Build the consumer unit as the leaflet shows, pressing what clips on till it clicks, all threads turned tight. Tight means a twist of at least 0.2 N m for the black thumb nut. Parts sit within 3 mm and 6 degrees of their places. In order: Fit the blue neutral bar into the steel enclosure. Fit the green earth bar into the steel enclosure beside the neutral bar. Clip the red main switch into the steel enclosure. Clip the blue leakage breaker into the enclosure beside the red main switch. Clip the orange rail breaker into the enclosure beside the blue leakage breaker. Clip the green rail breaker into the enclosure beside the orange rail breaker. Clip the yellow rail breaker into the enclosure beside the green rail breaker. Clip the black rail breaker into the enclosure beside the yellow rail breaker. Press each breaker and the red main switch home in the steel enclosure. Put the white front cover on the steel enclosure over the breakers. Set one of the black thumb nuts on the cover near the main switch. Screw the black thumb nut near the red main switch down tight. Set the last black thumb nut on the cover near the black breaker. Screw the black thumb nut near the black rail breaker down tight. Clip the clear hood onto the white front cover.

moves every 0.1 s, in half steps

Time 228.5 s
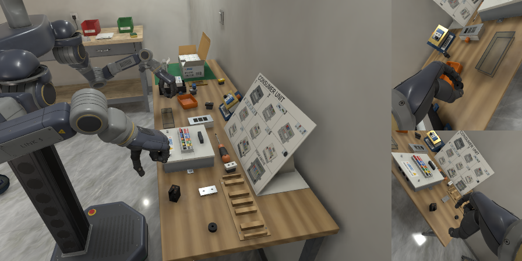C534 R469608372500600500583500556038t511509624i520579624m506546563r489543556l478542551e377574332 L458645557500600500406500534019t515471624i524437626m506436625r490458556l478458551e363621566

L501410465500502500500t502482495r500499499
L504436435t502481495i498511497e533470522
L506464410500504500500e536484511
L507486396500504500500t502481494e541496498
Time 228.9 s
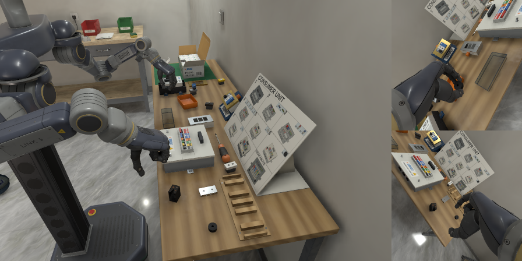C534 R469608372500600500583500556038t511509624i520579624m506546563r489543556l478542551e377574332 L459630543500600500407500536019t515470625i524437626m506436625r490457556l478458551e370615570

L508496391500504500500e549502492
L510500390499504501500e555502489
L507500390497504500500e559502485
L507500390499504499500e566500481
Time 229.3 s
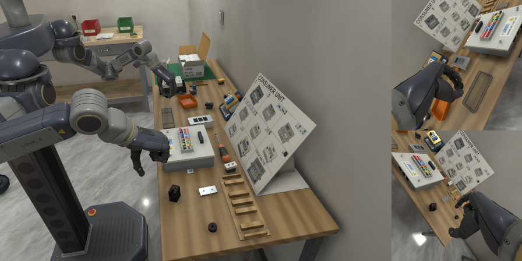C534 R469608372500600500583500556038t511509624i520579624m506546563r489543556l478542551e377573332 L462630519500600500408500538018t515470625i524437626m506436625r490457556l478458551e381616568

L507500390500504500500e574496478
L508498391500504500500e578492471
L508498391499504499500e579492462
L507500393499504499500e579492457
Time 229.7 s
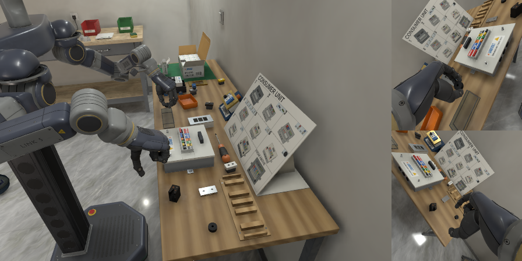C534 R469608371500600500583500556038t511509624i520579624m506546563r489543556l478542551e377573332 L464630495500600500409500541018t515470625i524437626m506436625r490457556l478458551e399614562

L507500396499504499500e577490451
L506506410e561494451
L503516431499502499500e539500460
L500530460e512510474
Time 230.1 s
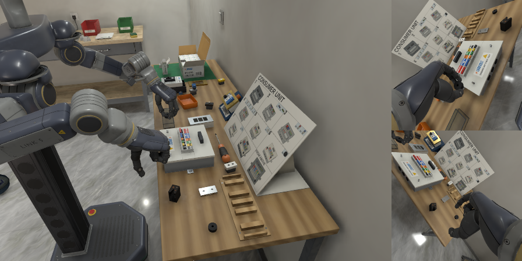C534 R469608371500600500583500556038t511509624i520579624m506546563r489543556l478542551e377574332 L466632474500600500410500543018t515470625i524437626m506436625r490457556l478458551e412613552

L498534486
L499524499
hold
hold
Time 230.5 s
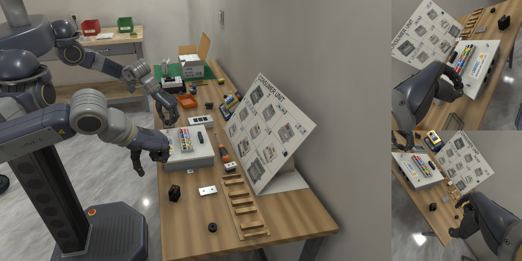C534 R469608372500600500583500556038t511509624i520579624m506546563r489543556l478542551e377574332 L466637472501600500410501543018t515470625i524437626m506436625r490457556l478458551e411615550

hold
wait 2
L497500503
hold
L496502498
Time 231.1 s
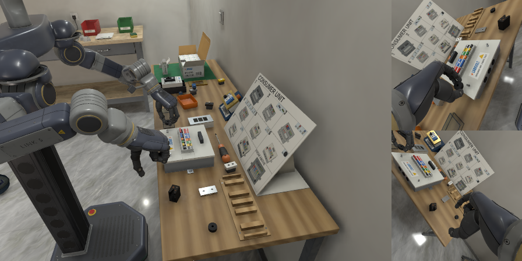C534 R469608371500600500583500556038t511509624i520579624m506546563r489543556l478542551e377574332 L466637472501600500410501543018t515470625i524437626m506436625r490457556l478458551e411615550

L495504491501502501500t503482494i498511496
L492508485
L492512485
L495512491
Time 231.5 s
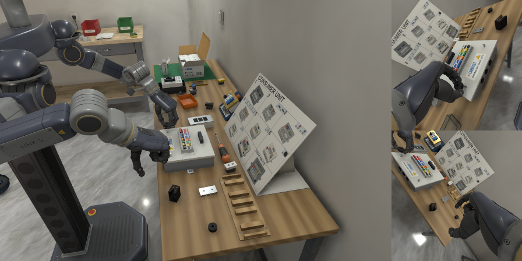C534 R469608371500600500583500556038t511509624i520579624m506546563r489543556l478542551e377574332 L465639470500600500410500544019t515470624i524437626m506436625r490457556l478458551e412616549

L496510496
L497510500
L499508501
L497506503
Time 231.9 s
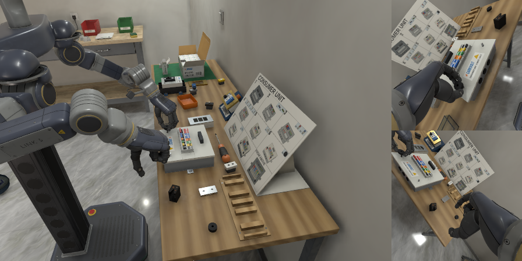C534 R469608371500600500583500556038t511509624i520579624m506546563r489543556l478542551e377574332 L465641469500600500410500544019t515470624i524437626m506436625r490457556l478458551e411617548

L497506503
L499504501
L499504501
hold
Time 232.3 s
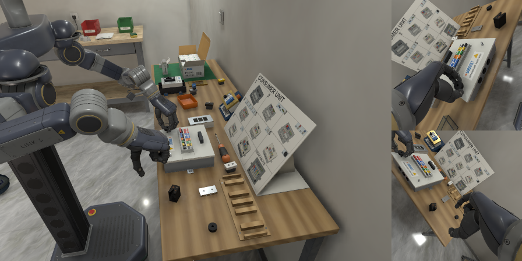C534 R469608371500600500583500556038t511509624i520579624m506546563r489543556l478542551e377574332 L465643469500600500410500544019t515470624i524437626m506436625r490457556l478458551e410618548

L497502503
hold
hold
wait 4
L497498503
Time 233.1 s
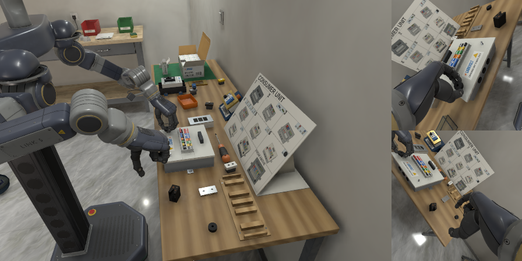C534 R469608371500600500583500556038t511509624i520579624m506546563r489543556l478542551e377574332 L465643469500600500410500544019t515470624i524437626m506436625r490457556l478458551e410618548

hold
hold
L497502503
L497506503
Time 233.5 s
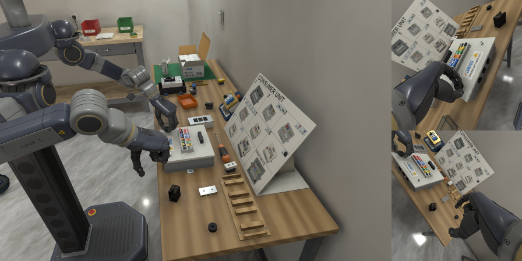C534 R469608371500600500583500556038t511509624i520579624m506546563r489543556l478542551e377574332 L465643469500600500410500544019t515470624i524437626m506436625r490457556l478458551e410618548

L499506501
L499506501
L497504503
hold
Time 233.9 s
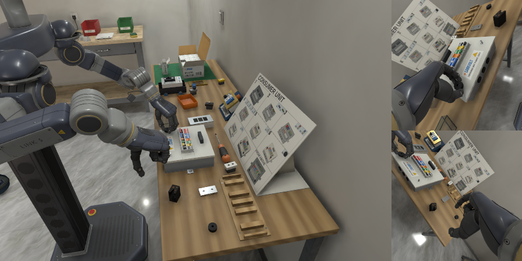C534 R469608371500600500583500556038t511509624i520579624m506546563r489543556l478542551e377574332 L465644469500600500410500544019t515470624i524437626m506436625r490457556l478458551e409619548

hold
Lt501491498i499506499m500504499
Lt500500501i500501500m500501500
Lt500502500i500499500m500499500
Lt500502500i500497500m500497500
Lt500503499i500496499m500496499
Lt500507499i499491499m500492499r500501502l500501501
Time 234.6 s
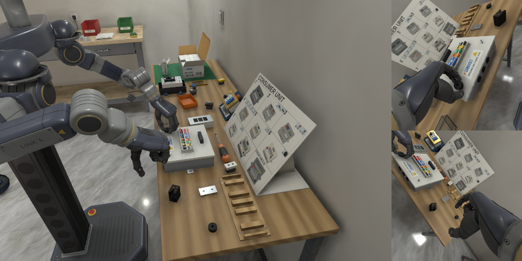C534 R469608371500600500583500556038t511509624i520579624m506546563r489543556l478542551e377574332 L465645469500600500410500544027t515474624i524433626m507432625r490457556l478458551e409619548

Lt500506500i499493499m500495500r500502506l501502505
Li500496500r500501504l500501504
Lt500501500r500501503l501502504
Li500501500r500501505l501501504
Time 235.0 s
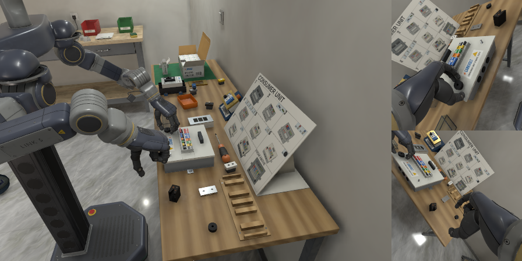C534 R469608371500600500583500556038t511509624i520579624m506546563r489543556l478542551e377574332 L465645469500600500410500544037t515479624i524427625m507428625r490460561l479461556e409619548

Li500501500l501501504
Lr500499503
Lr500500502
Lr500500501l500500501
hold
L496500504
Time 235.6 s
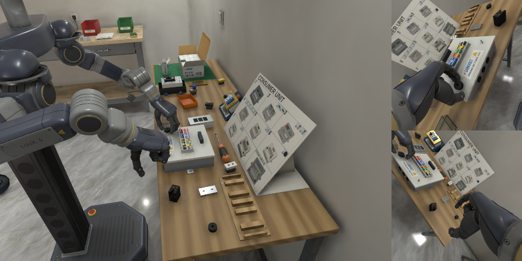C534 R469608371500600500583500556038t511509624i520579624m506546563r489543556l478542551e377574332 L465645469500600500410500544036t515479624i524428625m507428625r490460566l479461560e409619548

L490502506499500499500
L478502496499498499500
L462502478500496500500
L452500479500494500500e501508489
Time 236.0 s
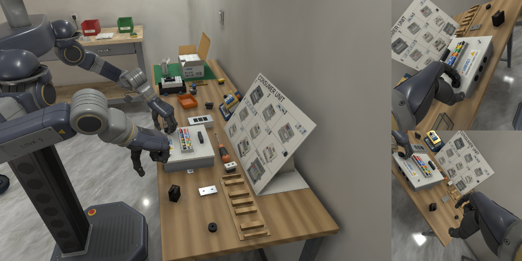C534 R469608372500600500583500556038t511509624i520579624m506546563r489543556l478542551e377574332 L461645468501600500409501542039t515479624i524428625m506423626r490460566l479461560e407621547

L446500499500492500500
L460500530500492500500m499509498
L484500557501492501500m498510498
L514500567501490501500m498510498
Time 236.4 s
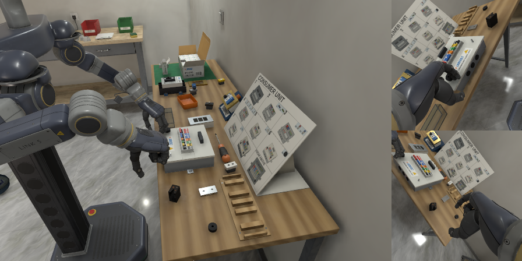C534 R469608371500600501583499556038t511509624i520579624m506546563r489543556l478542551e377573331 L452644469501600499408501540037t515479624i524428625m509427625r490460566l479461560e402623550

L543504564501486501500m496506499
L551508527500490503500
L549504492501490502500m500497501e539484484
L528500456500492500500i501495501m501495501
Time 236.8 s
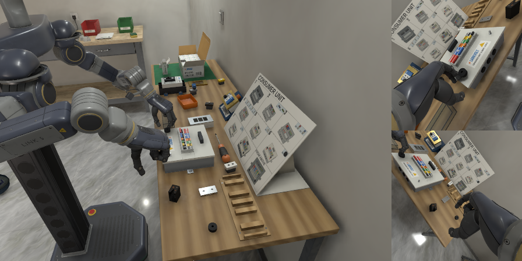C534 R470608372500600500583500556038t511509624i520579624m506546563r489543556l478542551e378573332 L462645477500600499405500532033t515479624i523430625m506432624r490460566l479461560e403621551

L501498438502492499500i501496500
L474498437500494500500i501497500
L456498459500494500500
L447498488499494499500i500501500
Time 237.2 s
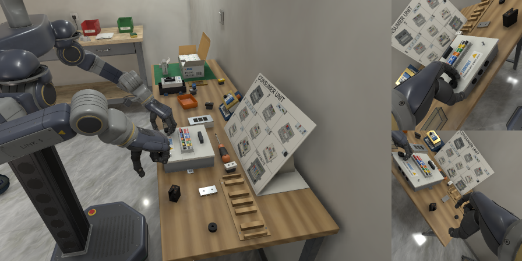C534 R469608371500600501583500556038t511509624i520579624m506546563r489543556l478542551e377574332 L459645465500600500404500527040t515479624i524426625m507422626r490460566l479461560e410622543

L452500521500492500500i500502500m500507499e477512513
L471500549500492500500m499509499e468506531
L499500568501490501500m498509498e464502537
L527502570501486501500m496507498
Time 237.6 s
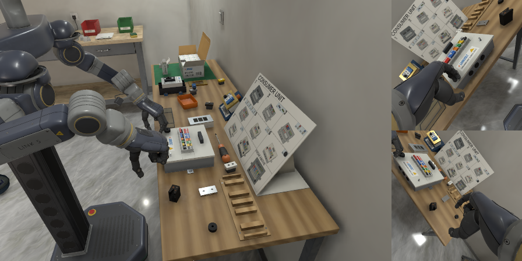C534 R469608371500600501583499556038t511509624i520579624m506546563r489543556l478542551e377573331 L453644471501600500403501523034t515479624i524428625m508432624r490460566l479461560e403624548

L546506542500490503500m498500500
L549502505501490501500m499497501
L539502466502492499500i500494501
L515500444502492499500i500495501m500497501
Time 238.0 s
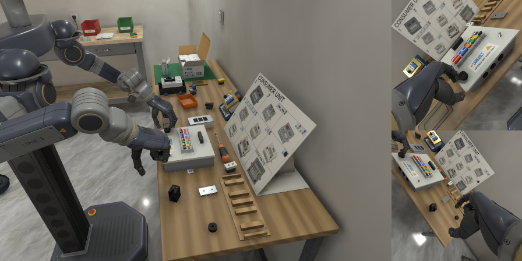C534 R470608372500600500583500556038t511509624i520579624m506546563r489543556l478542551e378574332 L463645475500600500401500515034t515479624i523430625m506429625r490460566l479461560e407622546

L487498434500494500500e544494453
L468496448500494500500i501500500e526500463
L452498473499494499500i501501499e504508478
L449500505500492500500i500502499m501507498e484514500
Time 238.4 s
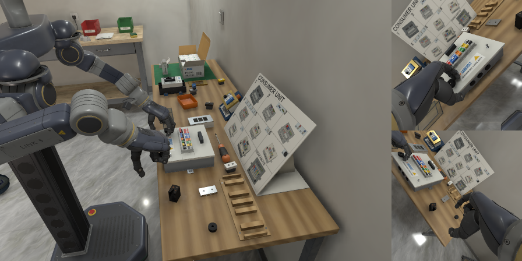C534 R470608371500600501583500556038t511509624i520579624m506546563r489543556l478542551e377574332 L458645463501600500401501511041t515479624i524426625m507420627r490460566l479461560e412623538

L458500540499492501500i500502500m500509498e467514523
L483500563500490500500m498510498
L513502572501488501500
L532504549500490503500
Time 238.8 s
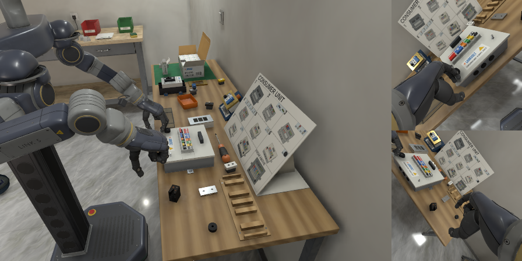C534 R469607371500600500583499556038t511509624i520579624m506546563r489543556l478542551e377573331 L453645473501600499400501505033t515479624i524431625m506431624r490460566l479461560e405625544

L546502518501492501500m500498500
L545500484502492499500i500494501m500497501
L531500451500492500500i501492501m500497501e548484461
L507498435500494500500i502492501
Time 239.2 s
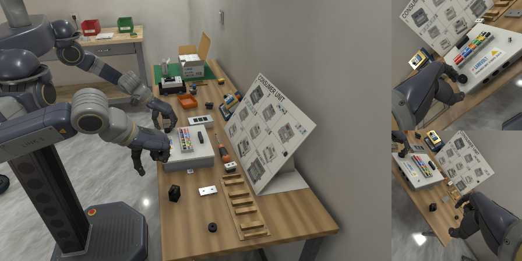C534 R470608372500600500583500556038t511509624i520579624m506546563r489543556l478542551e378573332 L463645472500600500400500498036t515479624i523426626m506429625r490460566l479461560e411622540

L480498438500494500500m500499500
L460498461499494498500i500501500
L447498491499494499500i500503500
L452500527500492500500m500508498
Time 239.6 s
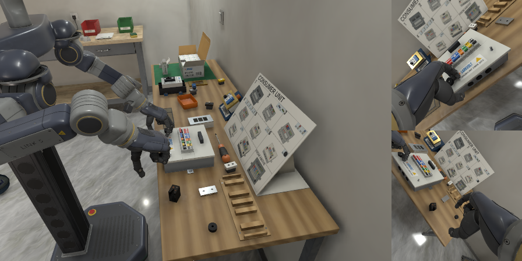C534 R470608371500600501583500556038t511509624i520579624m506546563r489543556l478542551e377573332 L456645462501600500400501494040t515479624i524426626m507421626r490460566l479461560e414623533

L470500556501492501500i500502500m499509498e469512535
L496500571501490501500m497509498e470504542
L522502561499490501500e481500533
L539502532500490500500m499499501e504494510
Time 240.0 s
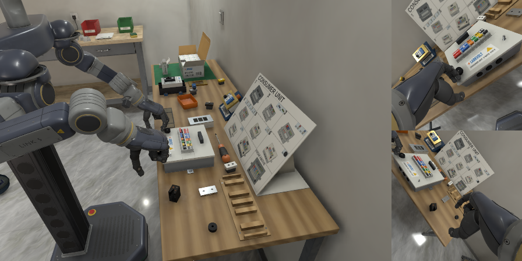C534 R469607372500600500583500556038t511509624i520579624m506546563r489543556l478542551e378573332 L454645473501600499401501489032t515479624i524432625m507432624r490460566l479461560e408625540

L547500496501490502500i500495500m500496501e526486485
L539500463500492500500i500495500e539484463
L521498439499494498500i501495500
L493498437500494500500
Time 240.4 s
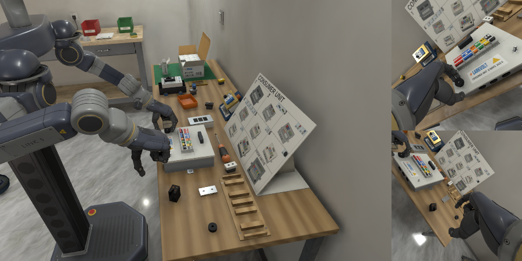C534 R470608372500600500583500556038t511509624i520579624m506546563r489543556l478542551e377574332 L463645468500600500402500482037t515479624i523426625m506427625r490460566l479461560e415622534

L469498453500494500500i500501500
L455498479499494499500i500502500
L448498514500492500500m499508499
L458500543500492500500m498509499e477512526
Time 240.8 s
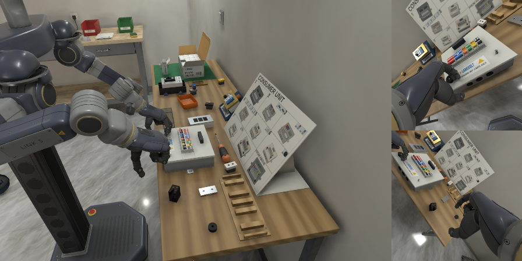C534 R470608371500600501583500556038t511509624i520579624m506546563r489543556l478542551e377574332 L457645461501600500402501478039t515479624i524427625m508422626r490460566l479461560e416624528

L479502567501490501500m497509498
L506502567500490500500m498502500
L531502547500492500500m499499500
L546500513500492500500i500496501m500497501
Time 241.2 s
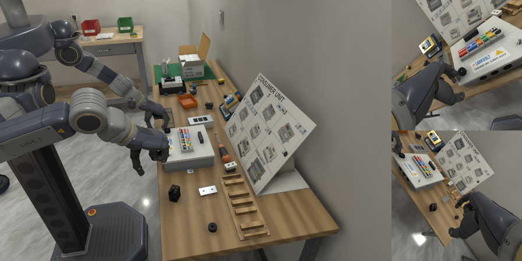C534 R469607372500600500583500556038t511509624i520579624m506546563r489543556l478542551e378573332 L454645473501600500404501472033t515479624i524430625m506431625r490460566l479461560e411625536

L551500476501492502500
L539498466500494500500m501498500
L522498483
L510498502m500499500
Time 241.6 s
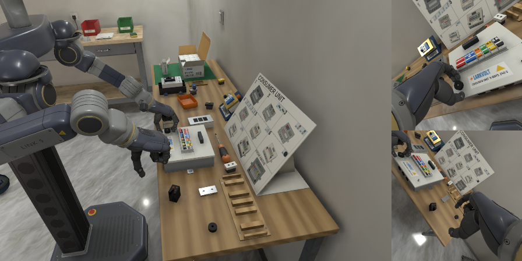C534 R470608371500600501583500556038t511509624i520579624m506546563r489543556l478542551e377574332 L465645469500600500405500468036t515479624i524427626m506428625r490460566l479461560e416623530

L504498507i500501500
hold
hold
hold
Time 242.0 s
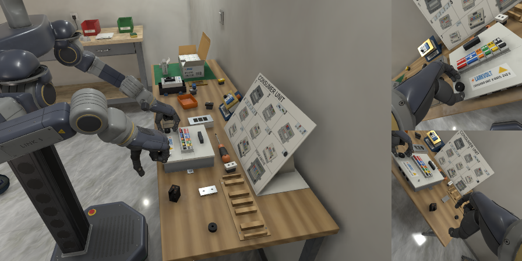C534 R469608372500600500583500556038t511509624i520579624m506546563r489543556l478542551e377574332 L466645470501600500405500468036t515479624i523428626m506428625r490460566l479461560e416622530

hold
L493498498t500496500i500505500m500504500
L490498498501500501500i500506500m500505500
Lt500496500i500506500m500505500
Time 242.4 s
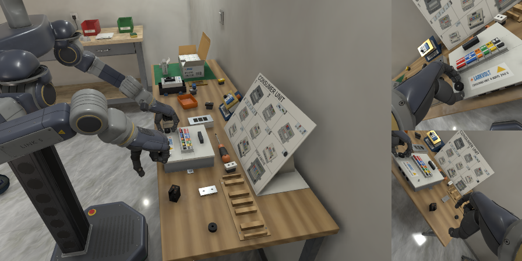C534 R469608371500600500583500556038t511509624i520579624m506546563r489543556l478542551e377574332 L465645469500600500405500468030t515476624i524432626m506431625r490460566l479461560e417622530

Lt500496500i500506500m500505500
Li500506500m500505500
Lt500496500i500501500m500505500
L496500501t500501500m500505500
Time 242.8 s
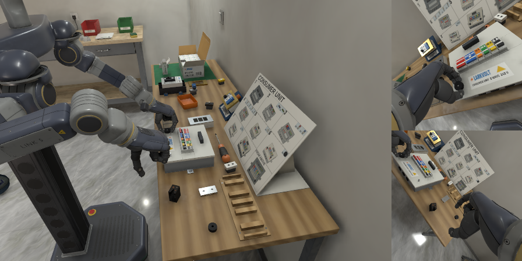C534 R469608371500600500583500556038t511509624i520579624m506546563r489543556l478542551e377574332 L465645469500600501405500468022t515473624i524436626m506436626r490460566l479461560e417622530

Lt500494498i499506498m500503498r500500499l500500499e503494503
Lt501488497i499510497m500505497r500500497l501500497
Lt501485496i499511497m500507496
L496498501500506500500t501488497i499509498m500506498r500500497l501499497
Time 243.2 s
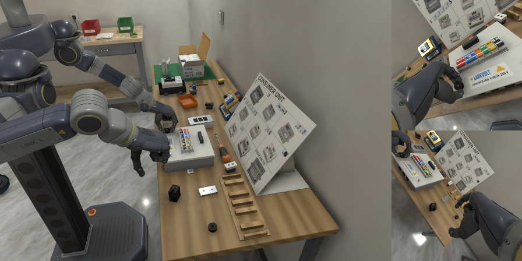C534 R469608371500600500583500556038t511509624i520579624m506546563r489543556l478542551e377573332 L465645469500600501405500468019t515471624i524437626m506437625r490460563l479461557e417622530

L496498501500534500500t501488497r500500497l501500497
L496500501499566499500t501486496i498509497m499507497r500500497l500500498
L496498501499580499500t501484496i498510497m499508497r500500497l500500498e467492572
L496498501500584500500t501482494i498511496r500499497l500500498
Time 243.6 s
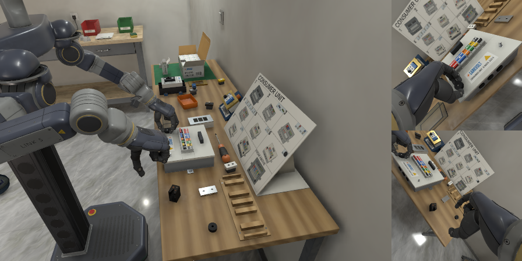C534 R469608372500600500583500556038t511509624i520579624m506546563r489543556l478542551e377573332 L465645469500600501401500516018t517470624i524437626m506437625r490460560l479461554e412621541

L496498501500584500500t500483495i498512496m500508497l500499498
L496498501499584501500r500499498l500499498
L496498501499584501500i498513496e496466546
L496498501499578499500
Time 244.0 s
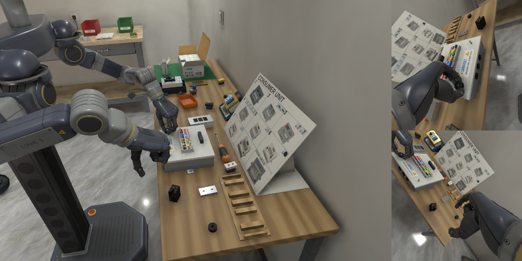C534 R470608371500600500583500556038t511509624i520579624m506546563r489543556l478542551e377574332 L465645469500600501429500571018t519470624i524436626m505438625r490459557l479460552e409616552

L496498501499548499500t496484495r499499499l500499499
hold
L493498501499504501500
Lt493483494m501506497r500498499l500499500
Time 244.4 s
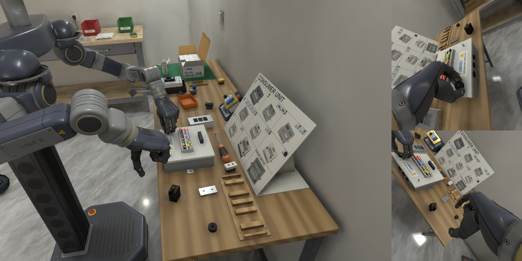C534 R470608371500600500583500556038t511509624i520579624m506546563r489543556l478542551e377574332 L465645469501600500440501580018t520470624i524436626m505438625r490458556l478459551e409613554

hold
L493498501501506501500
L493498501501538501500t492484494
L494500502501572501500
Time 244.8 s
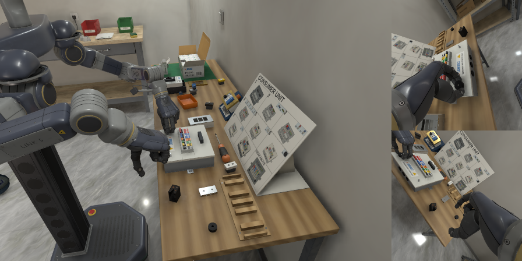C534 R469608371500600500583500556038t511509624i520579624m506546563r489543556l478542551e377574332 L465645469501600500455500589018t519470624i524436626m506438625r490457556l478458551e410612555

L494500502500586500500
L494498502500590500500
L498498504500590500500
L498498504501584501500t492485495e555464457
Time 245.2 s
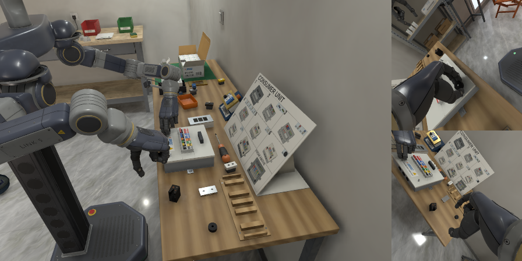C534 R469608371500600500583500556038t511509624i520579624m506546563r489543556l478542551e377574332 L464645469500600500519500598018t518470623i524438626m506436625r490457556l478458551e418607550

L496498504501554501500
L500498503500520500500
hold
Lt491484494i498511496
Lt493488496i499508497m500506498
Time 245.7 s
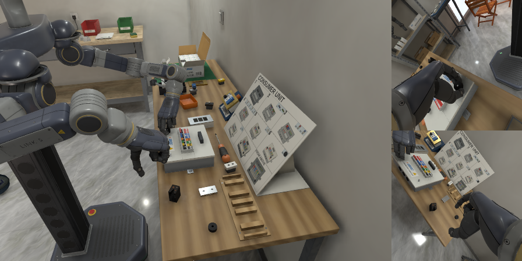C534 R469608371500600500583500556038t511509624i520579624m506546563r489543556l478542551e377573332 L464645469500600499534501594018t518470624i524438626m506436625r490457556l478458551e423604546

Lt498496499i500503499m500502499
L500498503500498500500t500501500i500499500m500499500
L497498503500496500500t500502500i500498500m500498500
L497498503500488500500t500503500i499498500m500497500
L497500503501454501500t500504500i499497500m500496500
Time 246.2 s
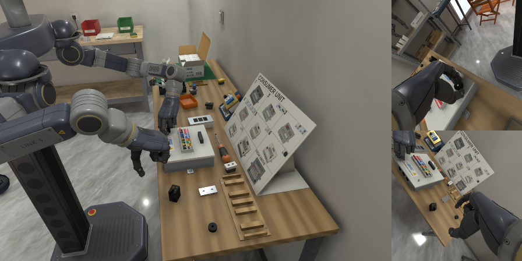C534 R469608371500600500583500556038t511509624i520579624m506546563r489543556l478542551e377573332 L465645469500600499529500596024t518473624i524435626m506433625r490457556l478458551e422604547

L496500501501418501500t498505501i499492500m500495500r500502503l501502503e455522543
L496498501500404500500i500492499r500501503l500501503
L496498501499402499500t498502500i500495499r500502506l501502505
L496498498499404499500i500500499r500501503l500501503
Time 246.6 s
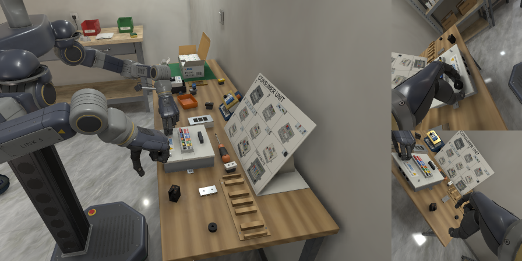C534 R469608372500600500583500556038t511509624i520579624m506546563r489543556l478542551e377574332 L464645470500600500463500593035t516477624i524427625m506429625r490458560l478460554e412609555

L497498497500406500500t499500500i500502500
L499500499500404500500r500500502l500500502
L500500500500400500500
L500500500500398500500r500500502
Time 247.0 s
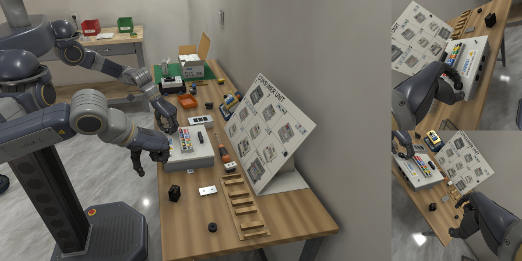C534 R469608371500600500583500556038t511509624i520579624m506546563r489543556l478542551e377574332 L464645469500600500416500554034t516478624i524428625m506429625r490459563l478461557e410617550

L500498503500396500500r500500502l501500502e536520423
L500500503501396501500r500500502
L501500501501396501500
L499502501503416500500r500501501e535500419
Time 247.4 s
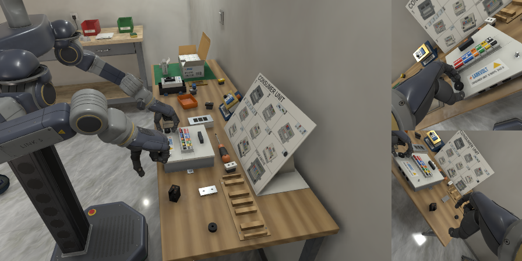C534 R469608371500600500583500556038t511509624i520579624m506546563r489543556l478542551e377573332 L465645469500600499405500470034t516478624i524429625m506429625r490459565l479461559e417621532

L496502501503442500500
L497500500501458501500e533472471
L497500500501462501500e564418497
L497498503501462501500e572394503
